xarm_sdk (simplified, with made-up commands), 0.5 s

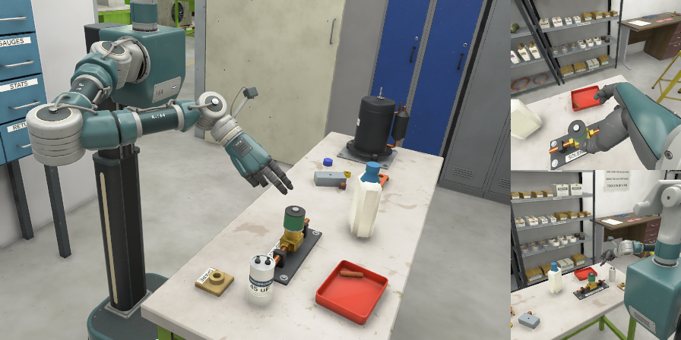R 551 -168 1074, 41 49 -77, 76 -65 -1, 82, tips 16 -2 124, 24 95 125, 6 95 125, -10 40 66, -21 40 59. Base. Camera 854 -996 1525, -36 82 -44, 90 43 7
arm.set_servo_cartesian([551.4, -167.5, 1074.0, -179.0, -40.0, 48.6])
arm.set_gripper_position(726)
arm.move_thumb(15.5, -1.8, 123.9)
arm.move_index(23.5, 95.2, 125.4)
arm.move_middle(6.3, 95.2, 125.3)
arm.move_ring(-9.8, 40.3, 65.8)
arm.move_little(-21.2, 39.5, 59.2)
base.move(0.0, 0.0, 0.0)

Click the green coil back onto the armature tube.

finish()
